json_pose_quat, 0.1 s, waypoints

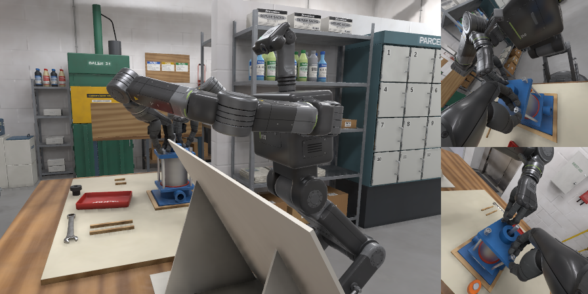R 391 -43 184, 11 2 -99, 97 23 11, 14, tips 10 32 123, 24 59 125, 7 63 126, -9 40 59, -22 40 53. L 481 45 185, -8 -7 -99, 77 63 -10, 10, tips 15 -35 123, 25 -61 125, 5 -59 124, -9 -40 59, -21 -40 53. Base. Camera 647 971 343, -35 -92 -16, -93 36 1
{"right": {"position": [0.391, -0.043, 0.184], "rotation": [0.035, 0.620, 0.783, 0.042], "gripper": 0.014, "thumb": [0.010, 0.032, 0.123], "index": [0.024, 0.059, 0.125], "middle": [0.007, 0.063, 0.126], "ring": [-0.009, 0.040, 0.059], "little": [-0.022, 0.040, 0.053]}, "left": {"position": [0.481, 0.045, 0.185], "rotation": [0.022, -0.427, -0.903, 0.047], "gripper": 0.010, "thumb": [0.015, -0.035, 0.123], "index": [0.025, -0.061, 0.125], "middle": [0.005, -0.059, 0.124], "ring": [-0.009, -0.040, 0.059], "little": [-0.021, -0.040, 0.053]}, "base": [0.000, 0.000, 0.000]}

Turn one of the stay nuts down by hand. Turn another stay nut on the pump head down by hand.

{"right": {"position": [0.392, -0.044, 0.184], "rotation": [0.034, 0.624, 0.780, 0.039], "gripper": 0.016, "thumb": [0.010, 0.031, 0.123], "index": [0.024, 0.060, 0.125], "ring": [-0.009, 0.041, 0.059], "little": [-0.021, 0.040, 0.053]}, "left": {"position": [0.482, 0.045, 0.185], "rotation": [0.022, -0.426, -0.903, 0.046], "ring": [-0.010, -0.041, 0.059], "little": [-0.021, -0.040, 0.054]}}
